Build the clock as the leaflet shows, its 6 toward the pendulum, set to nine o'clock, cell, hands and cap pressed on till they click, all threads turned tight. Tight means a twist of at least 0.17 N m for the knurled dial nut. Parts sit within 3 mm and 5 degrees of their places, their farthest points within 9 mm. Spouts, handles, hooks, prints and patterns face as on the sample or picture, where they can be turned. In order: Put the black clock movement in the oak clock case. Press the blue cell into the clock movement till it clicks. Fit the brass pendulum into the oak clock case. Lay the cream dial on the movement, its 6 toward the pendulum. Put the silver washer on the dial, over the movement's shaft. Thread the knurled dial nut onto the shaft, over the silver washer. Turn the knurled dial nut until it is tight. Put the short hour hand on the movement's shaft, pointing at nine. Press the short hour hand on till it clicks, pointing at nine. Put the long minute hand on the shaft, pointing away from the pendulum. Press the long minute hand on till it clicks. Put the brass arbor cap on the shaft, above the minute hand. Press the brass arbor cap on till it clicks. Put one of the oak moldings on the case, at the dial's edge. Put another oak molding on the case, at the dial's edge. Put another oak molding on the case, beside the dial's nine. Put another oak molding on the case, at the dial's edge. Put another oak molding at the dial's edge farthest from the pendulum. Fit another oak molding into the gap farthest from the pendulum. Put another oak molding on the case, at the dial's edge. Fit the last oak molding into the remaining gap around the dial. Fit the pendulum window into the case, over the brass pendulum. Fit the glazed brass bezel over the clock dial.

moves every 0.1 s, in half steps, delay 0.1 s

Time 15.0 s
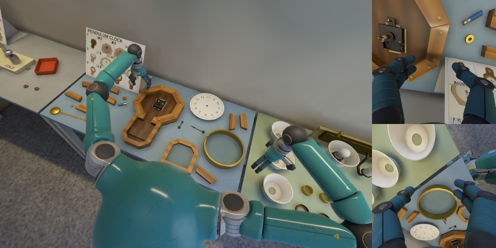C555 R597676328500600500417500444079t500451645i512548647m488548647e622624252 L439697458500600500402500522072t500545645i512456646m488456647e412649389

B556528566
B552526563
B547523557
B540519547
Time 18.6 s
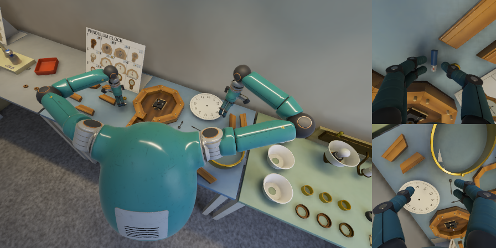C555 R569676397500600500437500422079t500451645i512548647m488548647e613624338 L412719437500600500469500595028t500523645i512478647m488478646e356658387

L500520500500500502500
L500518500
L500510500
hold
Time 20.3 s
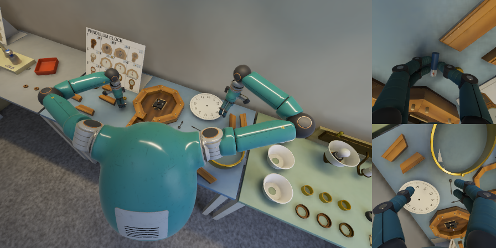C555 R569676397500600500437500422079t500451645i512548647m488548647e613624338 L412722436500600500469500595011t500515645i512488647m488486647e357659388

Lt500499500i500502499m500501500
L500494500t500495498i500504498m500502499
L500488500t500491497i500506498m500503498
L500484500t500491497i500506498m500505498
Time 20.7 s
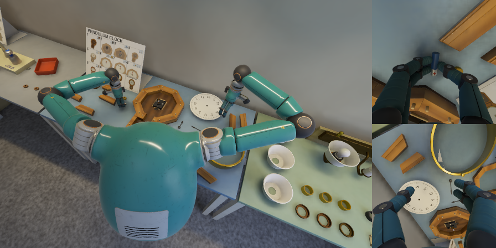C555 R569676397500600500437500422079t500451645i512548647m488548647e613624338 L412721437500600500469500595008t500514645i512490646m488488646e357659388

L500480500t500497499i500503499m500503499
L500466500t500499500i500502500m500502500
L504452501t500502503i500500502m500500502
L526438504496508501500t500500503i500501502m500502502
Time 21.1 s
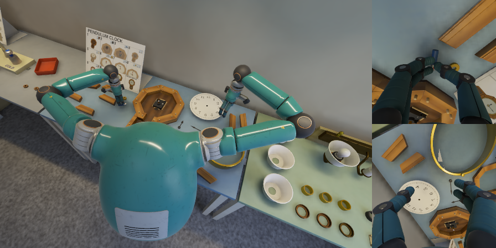C555 R569676397500600500437500422079t500451645i512548647m488548647e613624338 L412714437499600500469500595000t500509644i512494645m488491646e356656388

L553434509491518503500t500499502i500502501m500503501e541480546
L585450515487526504500t500496500m500505500
L607474516483534503500t500496499i500503499m500503499
L617486518481538503500t500493497i500506498m500505498e608482578
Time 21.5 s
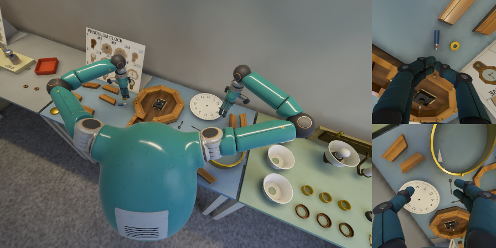C555 R569676397500600500437500422079t500451645i512548647m488548647e613624338 L426704439497600493484506599000t500507646i512495647m488494647e365653397

L617484518481536503500t500491496i500507497m500507497e616460569
L617482518482536501500t500495497i500505498m500504498e622458558
L615486518480536499500t500499499i500502499m500501499e626462544
L614486520480536499500m500501500e638468534
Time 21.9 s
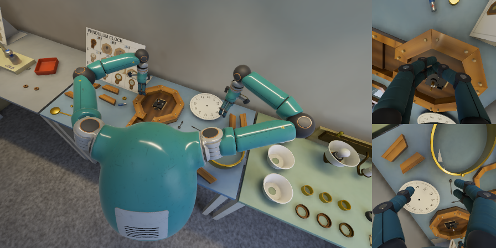C555 R569676397501600500437500422079t500451645i512548647m488548647e613624338 L451700443492598479512521597000t500505645i512497646m488496646e390648412

L611496517482534497500e640478522
L591526514484528497500e618502508
L561550511490518496500
L532556505494510497500t500497499m500501499
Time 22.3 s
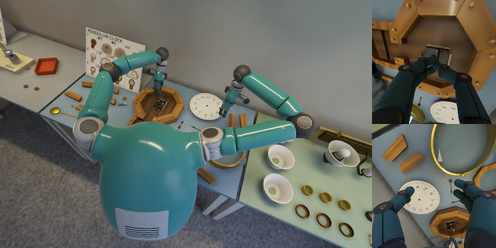C555 R569676397500600500437500422079t500451645i512548647m488548647e613625338 L474705446488594468535534587000t500506645i512497646m488496646e423646418

L510542504
L500524502
hold
hold
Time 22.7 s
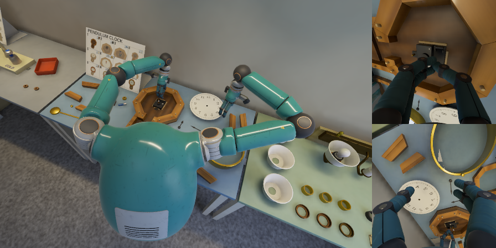C555 R569676397500600500437500422079t500451645i512548647m488548647e613624338 L475710446488594468537535586000t500505645i512497646m488496646e426649417

hold
L500484500
L496466499502498500500
L478448496504494501500
L455444492508486501500i500501500
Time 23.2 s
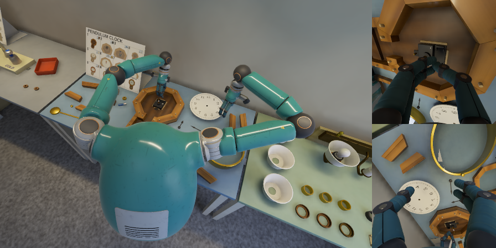C555 R569676397500600500437500422079t500451645i512548647m488548647e613624338 L475707446488594468536534587000t500505645i512497646m488496646e425647417

L425464489514476502500t500503500i500497500m500497500
L399490485518470503500t500511501i500488501m500488501
L389508483518466501500t500517501i500482501m500483501
L387514483518464501500i500484500
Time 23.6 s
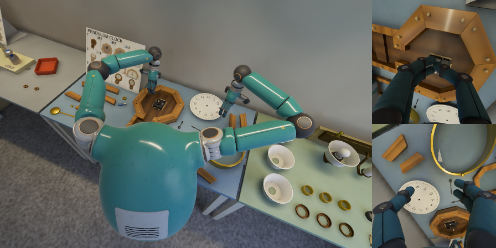C555 R569676397500600500437500422079t500451645i512548647m488548647e613624338 L460699444491597476521525594000t500509645i512494646m488493646e404641416

L388516481518464501500t500509500m500491500
L388514481518466499500
L389514483517466497500
L391516483515466496500e403488424
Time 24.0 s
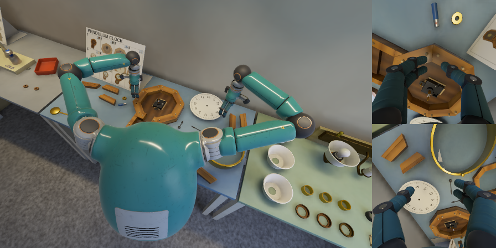C555 R569676397500600500437500422079t500451645i512548647m488548647e613624338 L435702440495599489495511599027t500523646i512478646m488479647e377640405

L403524483515468496500e419492427
L423530487511476498500e440496439
L455534492504486499500
L482530501502494498500
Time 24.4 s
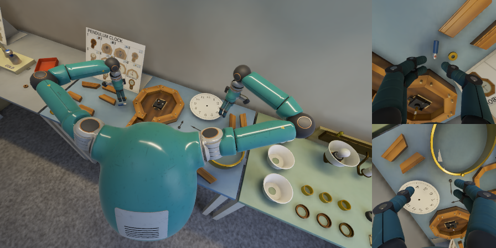C555 R569676397500600500437500422079t500451645i512548647m488548647e613624338 L414708437499600499472501596028t500523646i512478646m488478647e359638390

L496524499
hold
hold
hold
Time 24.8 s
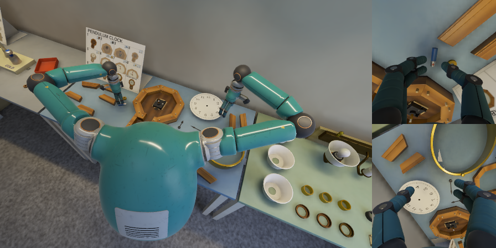C555 R569676397500600500437500422079t500451645i512548647m488548647e613624338 L412712437500600500469500595028t500523646i512478646m488478647e357639388

L502512500500506500500
L502526500500510500500
L500532500500510500500
L500530500502508500500
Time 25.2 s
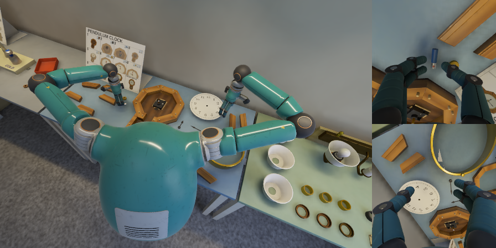C555 R569676397500600500437500422079t500451645i512548647m488548647e613624338 L412716437500600500475500597028t500523646i512478646m488478647e358641389

L500526500
L500522500500502500500
L500518500
L500516500t500496500i500504500m500504500
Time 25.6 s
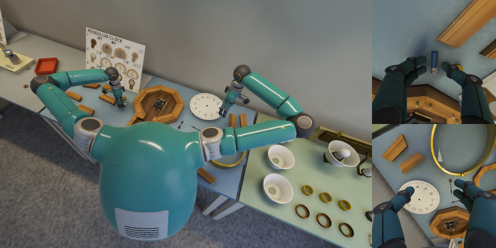C555 R569676397500600500437500422079t500451645i512548647m488548647e613624338 L412721436500600500477500597028t500523646i512478646m488478647e358643389

L500510500t500495500m500505500
L500504500t500495500i500504500m500505500
L500502500t500495500i500504500m500505500
Lt500495500i500504500m500505500
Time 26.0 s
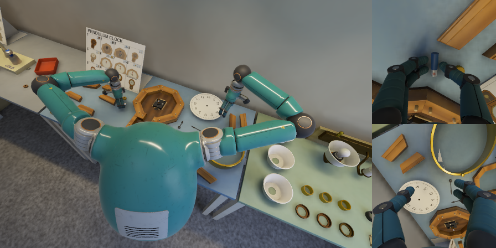C555 R569676397500600500437500422079t500451645i512548647m488548647e613624338 L412723436500600500477500597018t500518646i512482646m488483647e358644389

Lt500495500i500504500m500505500
Lt500495500i500504500m500505500
Lt500495500i500504500m500505500
Lt500498500i500501500m500501500
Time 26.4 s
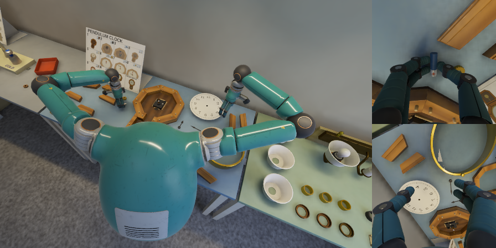C555 R569676397500600500437500422079t500451645i512548647m488548647e613624338 L412723436500600500477500597011t500514646i512485647m488486647e358644389

L500502500t500495498i500503499m500503499
L500496500t500492496i500505498m500506497
L500488500t500491496i500506498m500507497
L500482500i500506497
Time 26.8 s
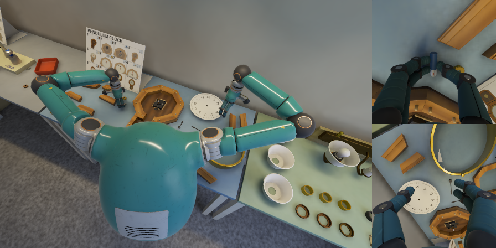C555 R569676397500600500437500422079t500451645i512548647m488548647e613624338 L412722436500600500477500597010t500513646i512486647m488486647e358644389

L500482500t500491496i500508497m500508497
hold
Li500507498
L500500500
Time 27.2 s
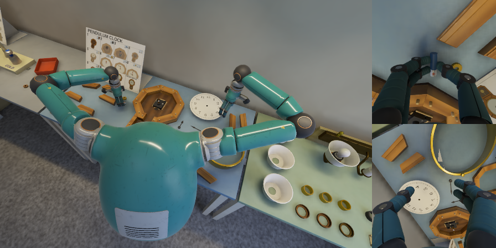C555 R569676397500600500437500422079t500451645i512548647m488548647e613624338 L412719436500600500477500597009t500513646i512486646m488487647e358643389

hold
L500496500
L500482500
L504466501
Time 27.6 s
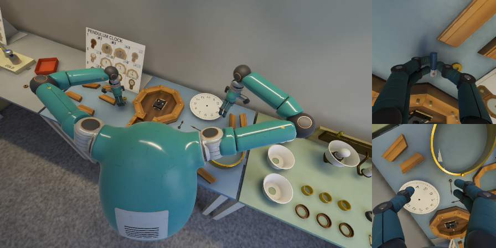C555 R569676397500600500437500422079t500451645i512548647m488548647e613624338 L412718436500600500477500597009t500513645i512486646m488487647e358643389

L522444504496506501500
L545432508493514503500
L577444513489522504500e561482557
L603464516483528507500
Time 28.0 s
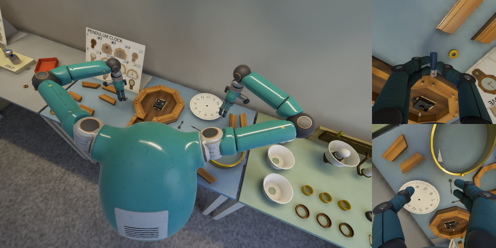C555 R568676397500600500437500422079t500451645i512548647m488548647e613624338 L422705438498600496486504599009t500513645i512486646m488487647e364639395

L617476518481532507500
L619482518481534505500
L621484519481534503500
L618486520482532501500
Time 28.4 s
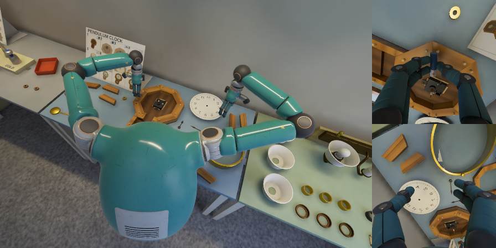C555 R569676397501600500437500422079t500451645i512548647m488548647e613624338 L447701442492598482511519598009t500513645i512486646m488487647e390640412

L619488518480532501500
L615496518480532499500
L591524514486526500500
L565552511490518498500
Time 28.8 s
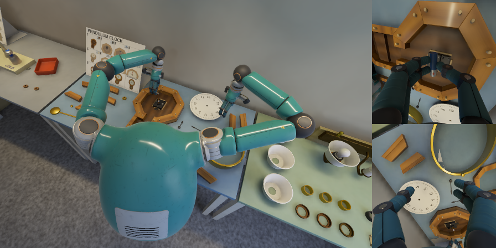C555 R569676397501600500437500422079t500451645i512548647m488548647e613624338 L469700445487595471531531590009t500513645i512486646m488487647e413642417

L531558507494508499500
L510544504
L502524500
hold
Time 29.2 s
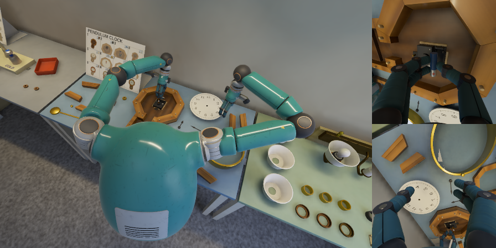C555 R569676397500600500437500422079t500451645i512548647m488548647e613624338 L475710447486594468536535586009t500513645i512486646m488487647e427649417

hold
hold
L500508500500502498500
L500516500500504498500
L502520500
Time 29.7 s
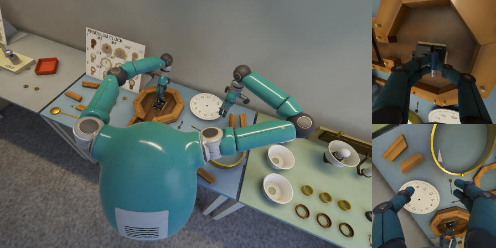C555 R569676397500600500437500422079t500451645i512548647m488548647e613624338 L475711446486594469537534586009t500513645i512486646m488487647e426650417

L502520498500502500500
L500518498
L500516500
L500514502
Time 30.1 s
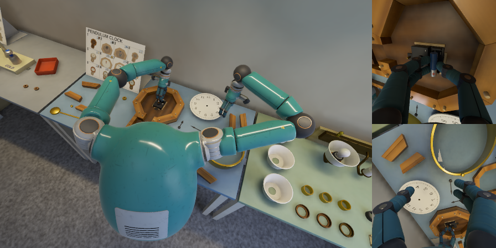C555 R569676397500600500437500422079t500451645i512548647m488548647e613624338 L475715446486594469538534586009t500513645i512486646m488487647e427652417

L500512500
hold
L500502500
L502502500
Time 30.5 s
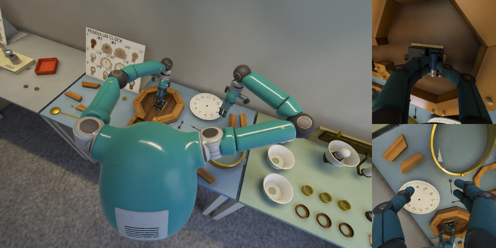C555 R569676397500600500437500422079t500451645i512548647m488548647e613624338 L475718446486594469538534586009t500513645i512486647m488487647e427653417

hold
Lt500493497i500506498m500506498
Lt500498499i500502499m500502499
Lt500501500i500499500m500499500
L500504500t500502500i500498500m500498500
Lt500503500i500496500m500496500
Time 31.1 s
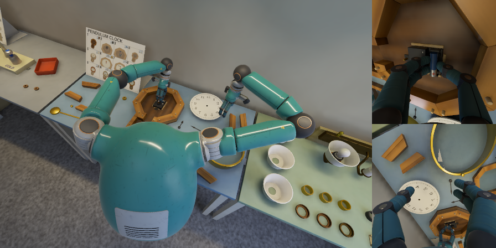C555 R569676397500600500437500422079t500451645i512548647m488548647e613624338 L475718447486594469538534586011t500514646i512485647m488486646e427653417

Lt500503500
L500502498t500503500
Lt500504500i500497500m500496501
L500500500i500496501
L500500500m500495501
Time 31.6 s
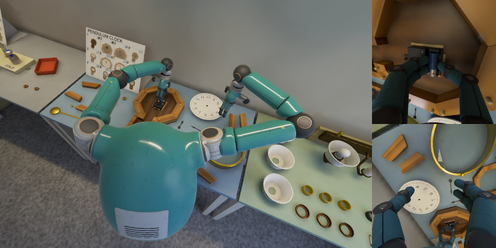C555 R569676397500600500437500422079t500451645i512548647m488548647e613624338 L476718446486594469538534586015t500516645i512483646m488484646e427653417

L500498500t500503501i500496501
L498490500m500496501
L498482500502500500500t500501501
L502480502511500496500i500500501m500499501
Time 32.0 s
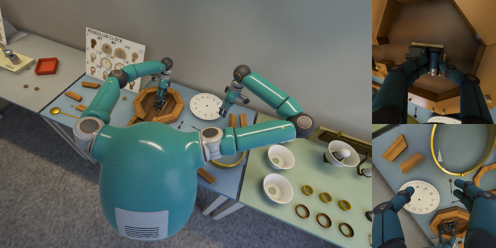C555 R569676397500600500437500422079t500451645i512548647m488548647e613624338 L475716447486594469538534586022t500519646i512479647m488480647e427652417

L503484505522502490500i500503500m500502500
L501492508533500483500
L503498509536500482500
L503502507529500487500
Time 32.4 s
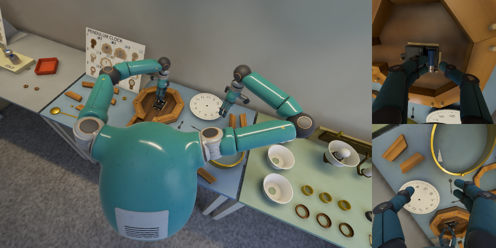C555 R569676397500600500437500422079t500451645i512548647m488548647e613624338 L476714448494599488540514590020t500519646i512482647m488481647e418649418

L503504505520500491500
L502508502509500493500
L500512502m500501500
L500516502500500500500
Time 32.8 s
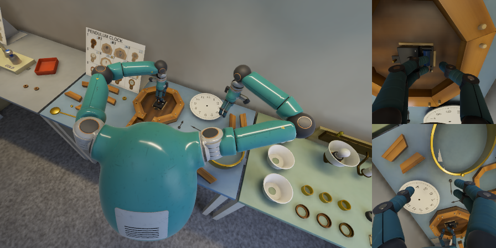C555 R569675397500600500437500422079t500451645i512548647m488548647e613624338 L477715449501600500541500591019t500519646i512483646m488482646e410648417

L500518500
L498520500
L498520498
L498520498i500496502m500497502
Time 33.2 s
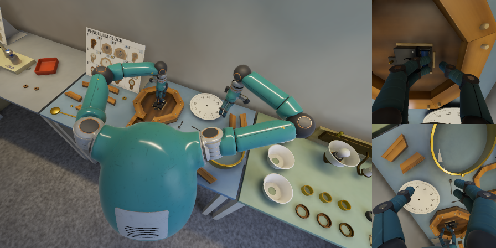C555 R569676397500600500437500422079t500451645i512548647m488548647e613624338 L477717449500600501541499591016t500519646i512486645m488486645e410649417

L498522498m500496502
Li500494502m500495502
Lm500494503
Li500493503m500493503
Li500492503
Lm500492503
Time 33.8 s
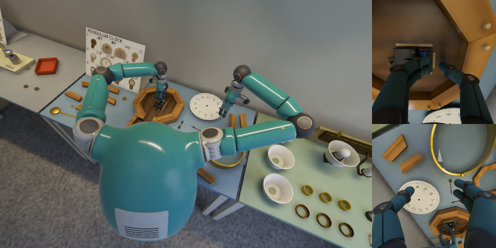C555 R569676397500600500437500422079t500451645i512548647m488548647e613624338 L477717450501600500541499591016t500519646i512485645m488485645e410649417

L498524498i500491504m500491504
L498528498i500491503
L498528498i500490503m500491504
Lm500490504
Li500489504
Lm500489505
L499526496i500489504
L497514495i500489504m500489505
L497498495i500489504
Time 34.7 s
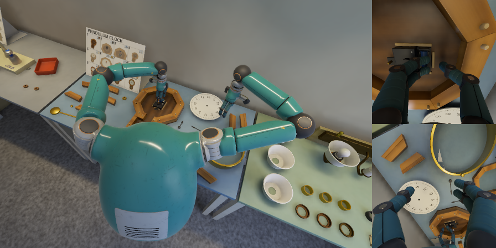C555 R569676397500600500437500422079t500451645i512548647m488548647e613624338 L477716450501600500541499591018t500519646i512484646m488484646e410649417

L497478495i500489503m500489504e498480500
L497458493
L501436496i500501499m500499499
L500426500i500507498m500506497
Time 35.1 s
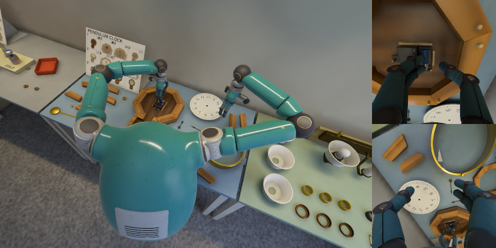C555 R569675397500600500437500422079t500451645i512548647m488548647e613624338 L477710449500600500541500591028t500519646i512474649m488474650e410644417

L500436502i500508498m500508497
L500454500i500506498
L500476500m500503499
hold
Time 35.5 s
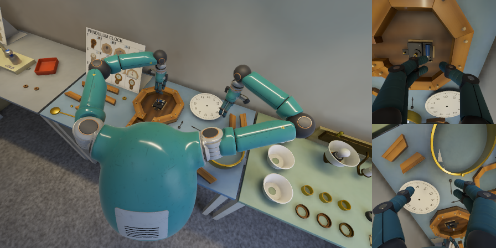C555 R569675397500600500437500422079t500451645i512548647m488548647e613624338 L477698449500600500541500591021t500519646i512481647m488481647e410639416

L500502500
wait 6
Lt500503501i500497501m500498501
Lt500516504i500484504m500484504
Lt500534504i500465504m500464504
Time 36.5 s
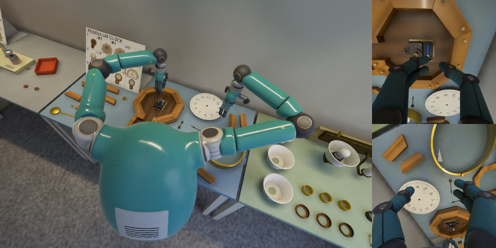C555 R569676397500600500437500422079t500451645i512548647m488548647e613624338 L477697449500600500541500591020t500519646i512482647m488482647e410638416

Lt500548500i500452500m500456501
Lt500539497i500462497m500459496
Lt500522496i500474495
Lt500511496
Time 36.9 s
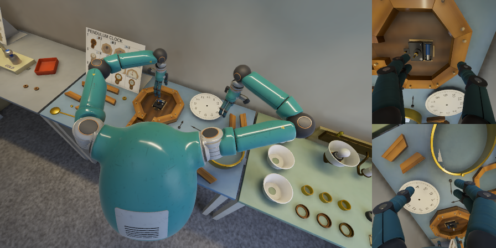C555 R569676397500600500437500422079t500451645i512548647m488548647e613624338 L477697449500600500541500591117t500568648i512434649m488434649e410638416

hold
Li500498499
L492502499t500493500i500508500m500507500
L475504494t500488500i500512500m500511500
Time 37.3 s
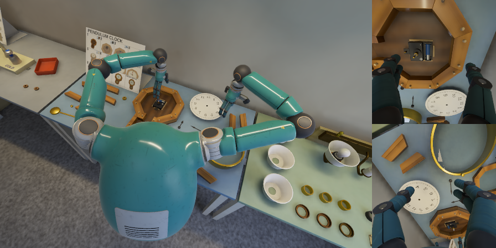C555 R569676397500600500437500422079t500451645i512548647m488548647e613624338 L477697449500600500541500591126t500575646i512426647m488427647e410638416

L449506491500498500500t500489500i500511500m500510500
L421508486t500491499i500510499m500509499
L399512483500498500500t500494499i500511499m500509499
L386514480500496500500t500494500i500511500m500510500
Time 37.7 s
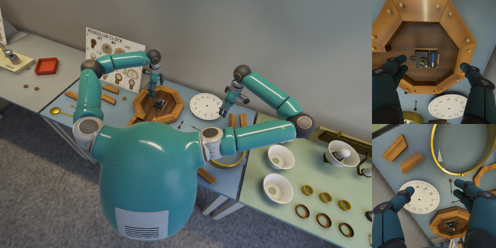C555 R569676397500600500437500422079t500451645i512548647m488548647e613624338 L463699447500600501540499592102t500561646i512442647m488441647e393639413

L382514480t500494500i500512500m500511500
L382514480498498500500t500493500i500513496m500511499e400496446
L380514479498498500500t500493500i500512492m500511496e407490439
L380514477498496502500t500492500i500506495m500510492
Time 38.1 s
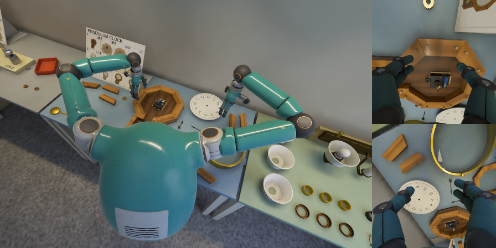C555 R569676397500600500437500422079t500451645i512548647m488548647e613624338 L441701443500600501538499592084t500554646i512455646m488452647e376639405

L382514478t500492498i500503495
L382516480500498500500t500491494i500501498m500503495
L380514479500498500500i500500499m500499500
L380514479500496502500t500494501i500505498m500505498
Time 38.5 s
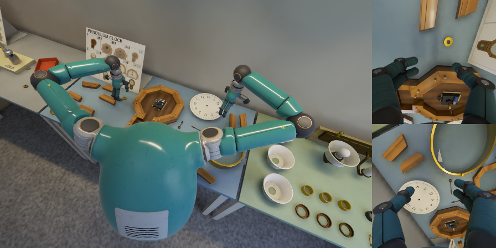C555 R569676397500600500437500422079t500451645i512548647m488548647e613624338 L411705437500600501536499593063t500543642i512463639m488462639e355637384

L380514477t500501501i500500499m500500499
L380514477498498500500t500496498i500501500m500502500
L380514479498496500500t500490495i500505499m500505499
L382514480t500498496i500499500m500499500
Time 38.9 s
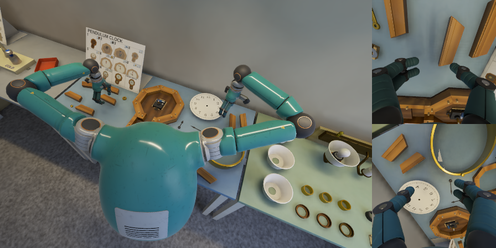C555 R569676397500600500437500422079t500451645i512548647m488548647e613624338 L385708432500600500534500594057t500539641i512464638m488464638e346634368

L382514480500498500500t500502497i500498500m500497500
L380514477500496500500i500496501
L378514477
L380514477500498502500m500499500
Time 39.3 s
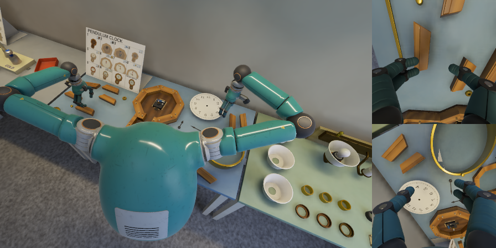C555 R569676397500600500437500422079t500451645i512548647m488548647e613624338 L359711427501600500532500595058t500538637i512463638m488463638e343631356

L382514478500496502500
L382514480
L384514480500498500500
L394512480500498500500
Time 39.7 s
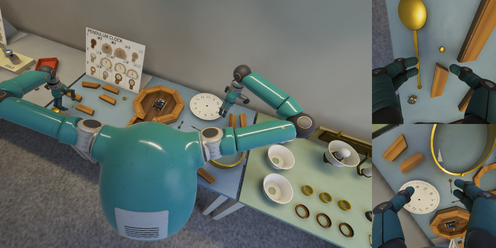C555 R569676397500600500437500422079t500451645i512548647m488548647e613624338 L333714422500600500529500596059t500538637i512463638m488462638e342631353

L414510483
L439508487500498502500
L465504494
L486502498
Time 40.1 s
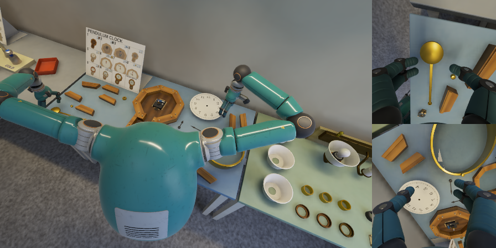C555 R569676397500600500437500422079t500451645i512548647m488548647e613624338 L317716419500600500528500596059t500538637i512463638m488462638e342632354

hold
hold
hold
hold
